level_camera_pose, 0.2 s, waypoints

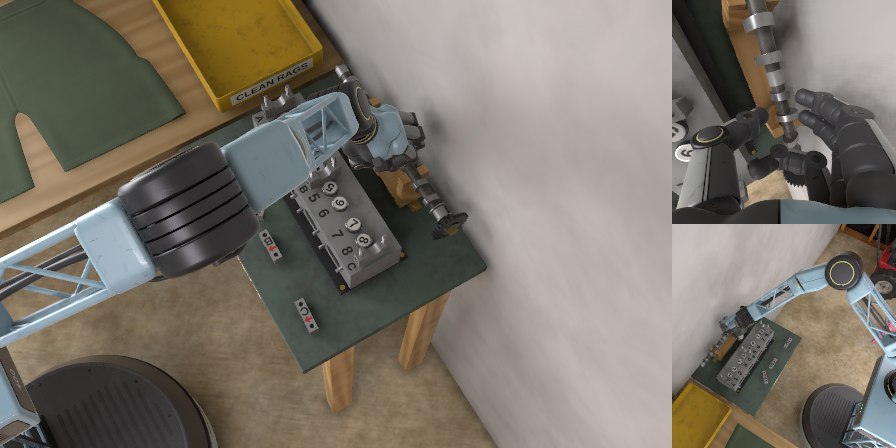R 99 1286 694, 38 90 22, 88 -42 19, 40, tips 0 -33 176, 30 23 178, 0 31 178, -30 -25 119. Base. Camera 2252, -1 92 39, 100 1 0
R525821424538590522588458519040t500500500i500500500m500500500r500500500 B500500500

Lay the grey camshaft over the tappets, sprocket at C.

R525822424538590522588458519040
